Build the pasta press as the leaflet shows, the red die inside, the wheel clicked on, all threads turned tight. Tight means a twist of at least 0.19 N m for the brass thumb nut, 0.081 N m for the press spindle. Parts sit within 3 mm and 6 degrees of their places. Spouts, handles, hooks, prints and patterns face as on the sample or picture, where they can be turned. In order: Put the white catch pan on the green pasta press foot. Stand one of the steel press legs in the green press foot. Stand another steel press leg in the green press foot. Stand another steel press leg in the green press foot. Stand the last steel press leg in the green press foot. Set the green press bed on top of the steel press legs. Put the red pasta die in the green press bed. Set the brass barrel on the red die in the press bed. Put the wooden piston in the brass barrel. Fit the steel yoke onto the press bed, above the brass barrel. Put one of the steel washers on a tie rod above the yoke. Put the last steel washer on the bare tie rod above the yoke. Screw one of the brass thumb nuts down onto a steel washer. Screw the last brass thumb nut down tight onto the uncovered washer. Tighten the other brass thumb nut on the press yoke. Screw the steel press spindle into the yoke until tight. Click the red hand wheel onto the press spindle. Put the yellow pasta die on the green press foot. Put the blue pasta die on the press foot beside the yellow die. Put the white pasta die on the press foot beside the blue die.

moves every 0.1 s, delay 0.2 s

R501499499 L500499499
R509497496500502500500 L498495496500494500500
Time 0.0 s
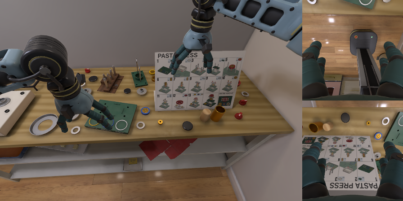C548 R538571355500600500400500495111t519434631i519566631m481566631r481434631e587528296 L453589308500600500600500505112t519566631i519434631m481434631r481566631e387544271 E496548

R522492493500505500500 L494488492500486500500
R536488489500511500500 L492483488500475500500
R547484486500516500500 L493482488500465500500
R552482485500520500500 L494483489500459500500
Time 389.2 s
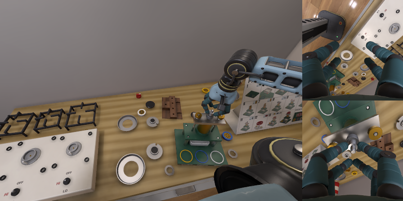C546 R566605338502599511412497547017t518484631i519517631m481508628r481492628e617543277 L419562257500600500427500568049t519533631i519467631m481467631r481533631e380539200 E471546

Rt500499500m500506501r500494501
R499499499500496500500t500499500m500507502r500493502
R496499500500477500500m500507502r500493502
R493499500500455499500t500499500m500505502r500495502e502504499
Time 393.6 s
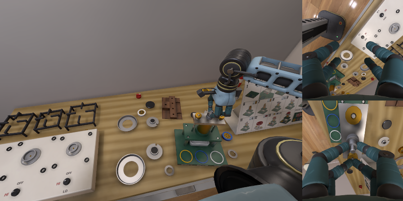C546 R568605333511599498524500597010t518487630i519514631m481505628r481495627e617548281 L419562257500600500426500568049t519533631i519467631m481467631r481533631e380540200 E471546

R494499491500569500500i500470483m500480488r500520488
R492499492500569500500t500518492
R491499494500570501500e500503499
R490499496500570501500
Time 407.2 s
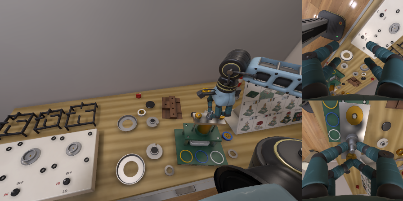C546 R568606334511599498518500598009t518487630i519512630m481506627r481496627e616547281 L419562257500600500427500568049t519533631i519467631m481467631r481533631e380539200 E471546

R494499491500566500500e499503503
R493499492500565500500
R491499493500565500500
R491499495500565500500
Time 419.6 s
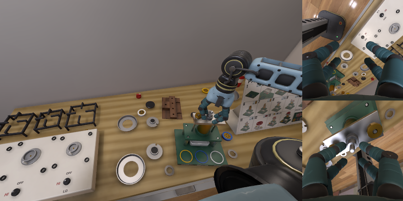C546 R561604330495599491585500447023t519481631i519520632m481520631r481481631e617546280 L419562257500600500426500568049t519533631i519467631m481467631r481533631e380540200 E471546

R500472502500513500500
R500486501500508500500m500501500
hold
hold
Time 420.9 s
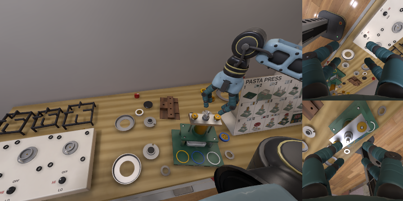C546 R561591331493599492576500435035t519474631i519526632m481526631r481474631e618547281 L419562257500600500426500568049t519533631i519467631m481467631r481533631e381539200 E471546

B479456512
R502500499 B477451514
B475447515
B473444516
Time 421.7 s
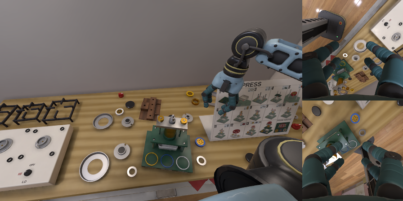C546 R561591331493599492576500435035t519474631i519526632m481526631r481474631e617547281 L419562257500600500426500568049t519533631i519467631m481467631r481533631e380540200 E471546

B468433519
B468432519
B468432519
B469433518
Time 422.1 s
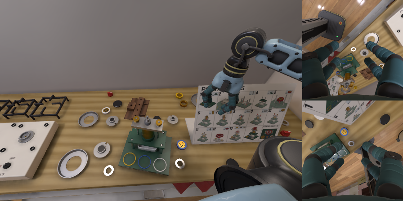C546 R561591331493599492576500435035t519474631i519526632m481526631r481474631e617547281 L419562257500600500427500568049t519533631i519467631m481467631r481533631e380540200 E471546

B469435518
B470437517
B471440517
B473443516
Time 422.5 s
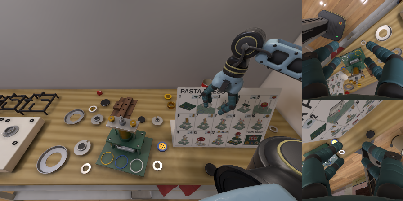C546 R561591331493599492576500435035t519474631i519526632m481526631r481474631e616547281 L418562257500600500426500568049t519533631i519467631m481467631r481533631e379539200 E471546

B475446515
B477450514
B479456513
B481461511
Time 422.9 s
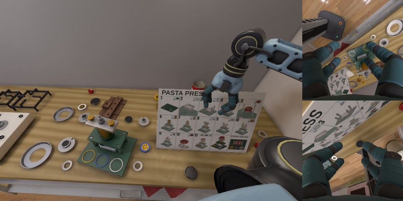C546 R561591331493599492576500435035t519474631i519526632m481526631r481474631e616547281 L418562258500600500426500568049t519533631i519467631m481467631r481533631e379540200 E471546

B483466509
B486471508
B489478506
B492484504
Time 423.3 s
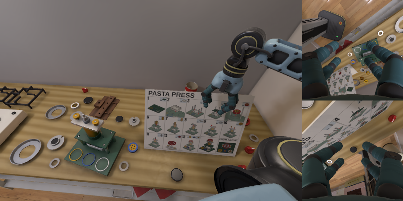C546 R561591331493599492576500435035t519474631i519526632m481526631r481474631e616547281 L418562257500600500426500568049t519533631i519467631m481467631r481533631e379540200 E471546

B495490503
hold
hold
R500498500500501500500
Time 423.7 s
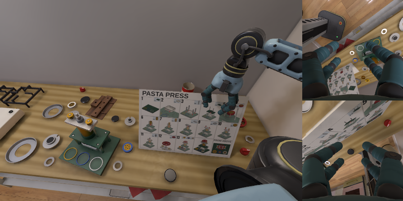C546 R561591331493599492576500435035t519474631i519526632m481526631r481474631e616547281 L418562257500600500426500568049t519533631i519467631m481467631r481533631e379540200 E471546

R511493505500504500500
R525488512500509500500
R540487520500517500500
R550491526500524500500
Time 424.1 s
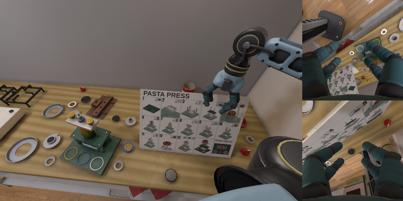C546 R564589333493599492573500432035t519474631i519526632m481526631r481474631e617547280 L419562257500600500426500568049t519533631i519467631m481467631r481533631e380539200 E471546

R555495530500528500500
R557498531500530500500
R557499532501530500500e500502501
R558499531501530499500
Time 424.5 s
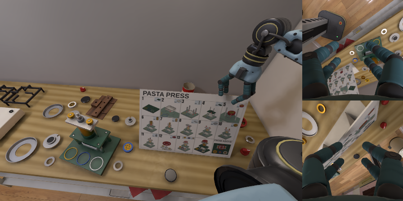C546 R582587343489599494549500413035t519474631i519526632m481526631r481474631e617545277 L419562257500600500426500568049t519533631i519467631m481467631r481533631e380540200 E471546

R558499531501530499500
R558499531501530499500
R558500532501530499500
R557501532501530499500
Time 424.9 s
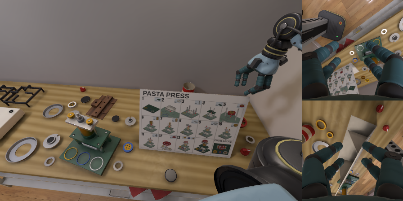C546 R602587354487599498516500401035t519474631i519526632m481526631r481474631e616546280 L419562257500600500426500568049t519533631i519467631m481467631r481533631e380539200 E471546

R556507531501530499500
R553515529501530499500
R546530524501530499500
R536544519501530499500
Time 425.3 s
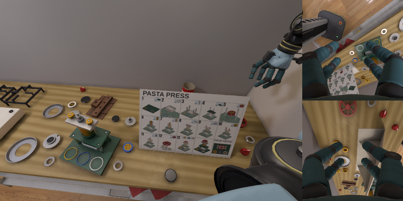C546 R621589365487599502481500402035t519474631i519526632m481526631r481474631e613548290 L419562257500600500426500568049t519533631i519467631m481467631r481533631e380540200 E471546

R523555512501530499500
R512561506501530499500
R505563502501530499500
R501565499501530499500
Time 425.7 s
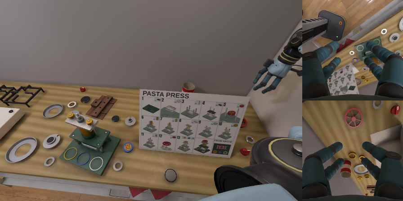C546 R631606371488599507448500415035t519474631i519526632m481526631r481474631e611551295 L419562257500600500427500568049t519533631i519467631m481467631r481533631e380539200 E471546

R500566498501530500500
R499566498501530500500
R499564499501529500500
R499561499501528500500
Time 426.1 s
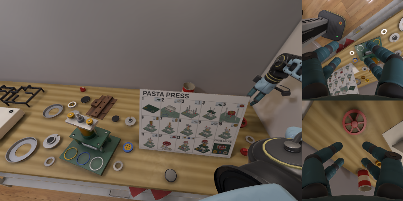C546 R632629371492599511421500439035t519474631i519526632m481526631r481474631e610554296 L419562257500600500426500568049t519533631i519467631m481467631r481533631e380540200 E471546

R499553498501523500500
R500543498501517500500
R500526498
R499512499500504499500
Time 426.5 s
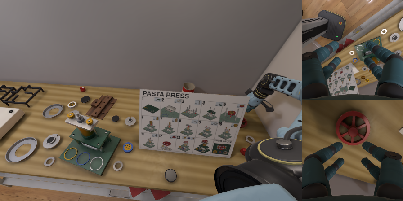C546 R632649371495599513407500464035t519474631i519526632m481526631r481474631e607560300 L419562257500600500426500568049t519533631i519467631m481467631r481533631e380539200 E471546

hold
R499499499
hold
hold
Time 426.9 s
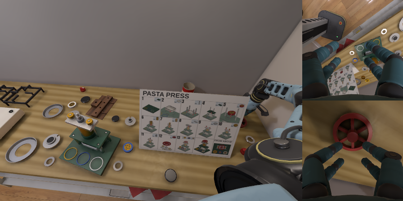C546 R632652371496599513406501467035t519474631i519526632m481526631r481474631e606562302 L419562257500600500426500568049t519533631i519467631m481467631r481533631e380540200 E471546

hold
R500507498500499501500
R500514498
R500520498
R500520498
R500516499
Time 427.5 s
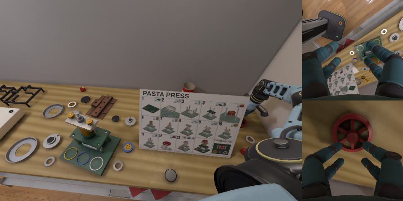C546 R632655371495599513406500466035t519474631i519526632m481526631r481474631e605565303 L419562257500600500427500568049t519533631i519467631m481467631r481533631e380539200 E471546

R500511499
hold
hold
R500500498
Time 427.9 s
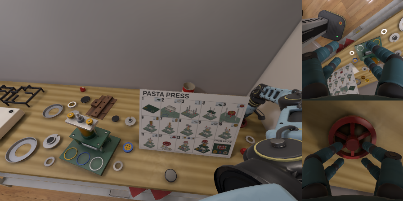C546 R632660371495599513406500466035t519474631i519526632m481526631r481474631e602569305 L419562257500600500426500568049t519533631i519467631m481467631r481533631e380539200 E471546

Rt500505500i500494500m500495500r500505500
hold
Rt500505500i500494500m500495500
Rt500505500i500495499m500495500r500505500
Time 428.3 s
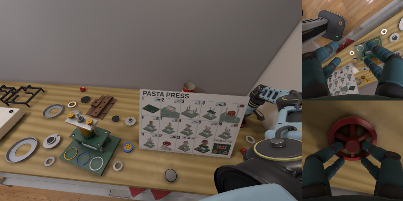C546 R632661371495599513406500466028t519477631i519522632m481523631r481477631e602569305 L419562257500600500426500568049t519533631i519467631m481467631r481533631e380539200 E471546

Rt500504500m500495500r500505500
Rt500508497i500486495m500487496r500512496
Rt500517492i500472486m500474487r500525488
Rt500521489i500466481m500471483r500528484
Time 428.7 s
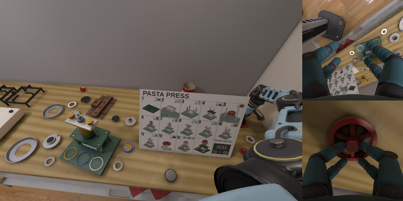C546 R632661371495599513406500466021t519481631i519519631m481516631r481484630e602569305 L419562257500600500427500568049t519533631i519467631m481467631r481533631e380539200 E471546

Rt500517492i500471485m500484491r500516491
Rt500515494i500474488m500491495r500510495
Rt500514495i500475489m500491496r500509496
hold
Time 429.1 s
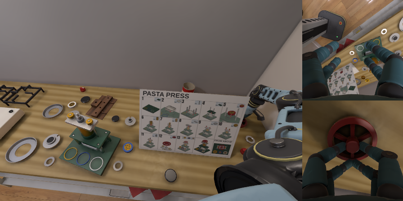C546 R632661371495599513406500466019t519482630i519518631m481505626r481494626e602569305 L419562257500600500427500568049t519533631i519467631m481467631r481533631e380539200 E471546

Rm500491496r500509496
Ri500476489m500492496r500508496
R499497499t500513495i500477490m500493496r500507496
R499490499i500478491m500494497r500506497
R500480499t500512496
R500467498500498500500
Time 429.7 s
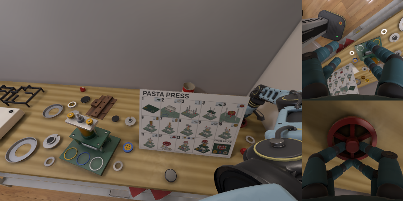C546 R632661371495599513406500466019t519482630i519518631m481505626r481494626e602568305 L419562257500600500426500568049t519533631i519467631m481467631r481533631e380539200 E471546

R500455498500497500500
R499444498500495500500i500479491m500495497r500505497
R499436498500494500500
R499432498500494501500t500512496i500480492m500496498r500505498
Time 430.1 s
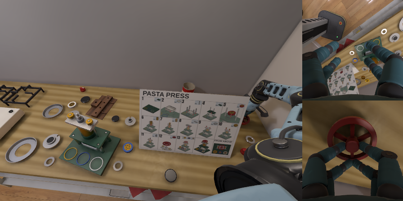C546 R632650371495599513407500464019t519482630i519518631m481506626r481494626e608559300 L419562257500600500426500568049t519533631i519467631m481467631r481533631e380539200 E471546

R499431499500494501500e511482482
R500431499500494501500m500495498e509488485
R500432499500494500500
R500432498500494500500
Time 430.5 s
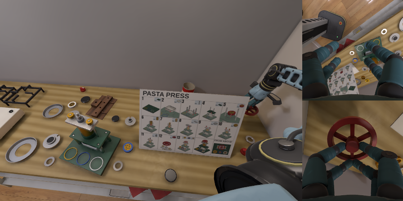C546 R632627371494599513409500458020t519482630i519518631m481506626r481493626e612551293 L419561257500600500427500568049t519533631i519467631m481467631r481533631e380539200 E471546

R497433498500493500500
R491433497500493501500
R481437496499493501500t500511496m500496498r500504498
R467447493499494500500i500481492
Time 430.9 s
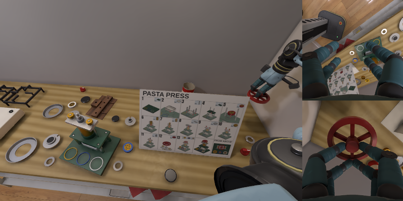C546 R632604371494599512413500451020t519482630i519518631m481506626r481493626e613549290 L418562257500600500426500568049t519533631i519467631m481467631r481533631e379540200 E471546

R453459491499494500500
R442474488500494500500
R436485487500493501500
R433494487500493501500e503502493
